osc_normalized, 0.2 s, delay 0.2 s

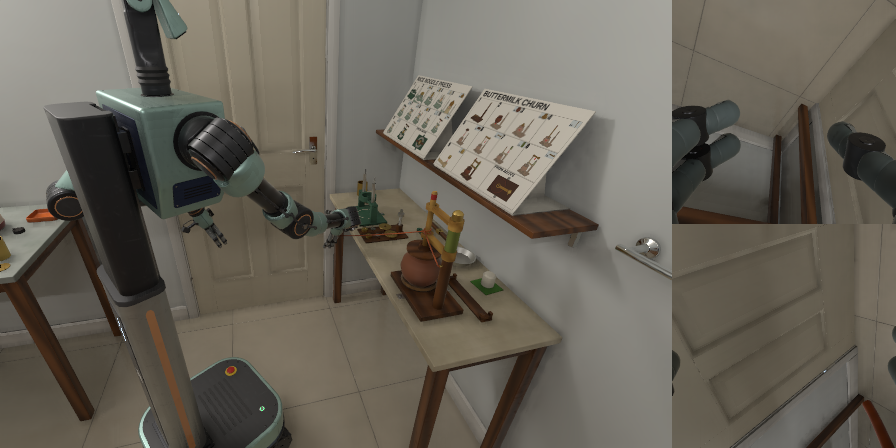R 628 25 53, 26 75 -61, -44 -47 -77, 126, tips 0 -75 146, 12 74 147, -12 74 147. L 242 249 61, 37 -4 -93, 9 100 -1, 54, tips 0 36 146, 12 -35 146, -12 -35 147. Base. Camera -237 -863 758, 63 61 -48, 71 -71 3

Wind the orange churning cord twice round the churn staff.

[-0.005, -0.006, 0.004, 0.000, 0.000, 0.000, -1.00, 0.000, 0.000, 0.000, 0.000, 0.000, 0.000, 0.000, 0.000, 0.000, -0.004, -0.006, 0.003, 0.000, 0.000, 0.000, 0.14, 0.000, 0.000, 0.000, 0.000, 0.000, 0.000, 0.000, 0.000, 0.000, 0.024, 0.022, 0.000]
